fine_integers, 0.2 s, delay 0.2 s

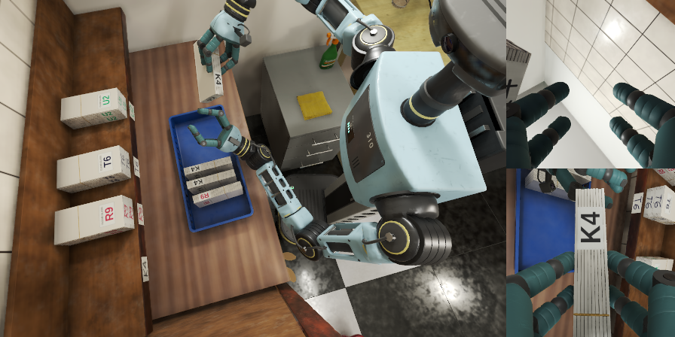R 493 -222 356, 48 43 -77, 71 32 63, 20, tips 18 -18 130, 19 19 130, -19 18 131, -19 -18 130. L 534 -81 299, 77 -25 58, 49 82 -30, 38, tips 19 27 131, 19 -27 131, -19 -27 131, -19 27 131. Base. Camera 374 262 857, 1 -34 -94, -100 -1 0
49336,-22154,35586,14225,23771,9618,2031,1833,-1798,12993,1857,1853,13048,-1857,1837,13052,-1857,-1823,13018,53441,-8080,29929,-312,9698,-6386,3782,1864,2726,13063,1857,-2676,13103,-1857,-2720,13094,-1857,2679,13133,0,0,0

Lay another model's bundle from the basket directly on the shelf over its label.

47290,-21595,39992,7078,26628,7934,558,1835,372,11974,1857,-1503,11251,-1857,-1503,11273,-1857,1466,11254,44674,-12187,30748,5348,6549,-2128,3783,1864,2717,13063,1857,-2722,13102,-1857,-2770,13092,-1857,2741,13153,-17,3,0
